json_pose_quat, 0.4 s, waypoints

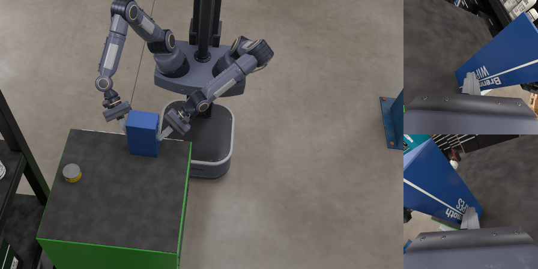R 575 -272 99, 63 50 -59, 36 -87 -34, 0. L 581 -127 97, 50 -65 -57, -42 -76 49, 0. Camera 1619 52 1693, -56 -1 -83, -9 99 6
{"right": {"position": [0.575, -0.272, 0.099], "rotation": [0.238, -0.887, -0.101, -0.383], "gripper": 0.000}, "left": {"position": [0.581, -0.127, 0.097], "rotation": [0.323, 0.879, -0.118, 0.331], "gripper": 0.000}}

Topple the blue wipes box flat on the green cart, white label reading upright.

{"right": {"position": [0.554, -0.217, 0.106], "rotation": [0.263, -0.914, -0.085, -0.298], "gripper": 0.001}, "left": {"position": [0.557, -0.092, 0.104], "rotation": [0.344, 0.902, -0.092, 0.245]}}
